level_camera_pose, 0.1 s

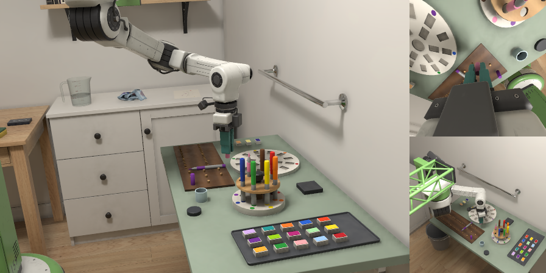R 48 457 1239, 0 100 0, -43 0 -90, 13. Base. Camera 1334, -2 32 95, 100 5 0
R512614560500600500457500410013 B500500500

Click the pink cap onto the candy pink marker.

R517605549500600500433500426000
